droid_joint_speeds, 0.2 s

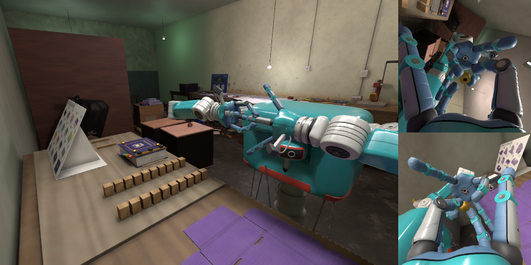R joints 80 63 -54 128 134 -12 129, 356 9 280, 0 100 0, 30 0 -95, 13, tips 0 -13 122, 80 0 120, 0 14 123, -76 0 122. L joints 78 66 -52 129 -33 14 27, 356 10 279, -1 -100 -1, 95 -1 30, 36, tips 0 25 111, 95 0 109, 0 -25 111, -96 0 109. Torso joints 328. Base. Camera 811 320 410, -60 -74 -30, -77 63 -1

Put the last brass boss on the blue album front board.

[0.00, 0.00, 0.00, 0.00, 0.00, 0.00, 0.00, 1.00, 0.000, 0.000, 0.000, 0.000, 0.000, 0.000, 0.000, 0.000, 0.000, 0.000, 0.000, 0.000, -0.03, 0.01, 0.03, 0.00, 0.01, 0.03, -0.02, 0.72, 0.000, 0.000, 0.000, 0.000, 0.000, 0.000, 0.000, 0.000, 0.000, 0.000, 0.000, 0.000, 0.000, 0.000, 0.000, 0.00]
